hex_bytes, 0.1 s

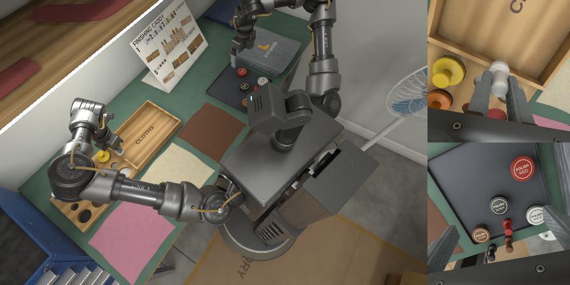R 102 763 832, 0 100 0, 68 0 73, 110. L -447 853 411, 1 100 1, 92 0 -40, 20. Base. Camera 958, -4 89 45, 100 4 0

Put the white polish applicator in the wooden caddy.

8008008008008008000007717C08367FD8087A7DBC800800800
